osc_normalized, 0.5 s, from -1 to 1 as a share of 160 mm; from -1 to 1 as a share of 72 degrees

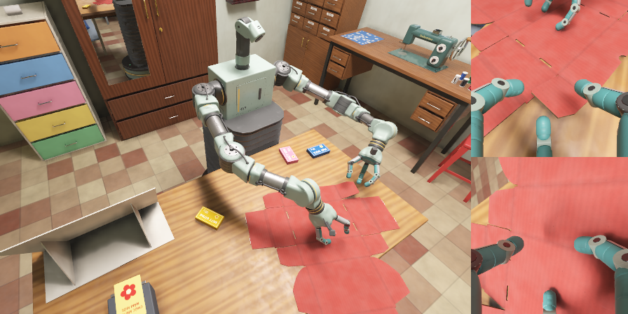R 754 -61 32, 44 42 -79, -62 -50 -61, 78, tips 0 -42 146, 35 20 146, -51 30 146. L 649 179 65, 28 -75 -60, -71 -58 40, 56, tips 0 41 146, 36 -21 146, -18 -19 142. Base. Camera 942 -610 876, -59 37 -71, 53 85 1

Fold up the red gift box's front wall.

[-0.002, 0.002, 0.000, 0.000, 0.000, 0.000, -0.02, 0.000, 0.000, 0.000, 0.000, 0.000, 0.000, 0.123, -0.069, 0.009, -0.002, 0.003, 0.001, 0.000, 0.000, 0.000, 0.06, 0.000, 0.000, 0.000, 0.000, 0.000, 0.000, -0.047, 0.001, 0.009, 0.000, 0.000, 0.000]
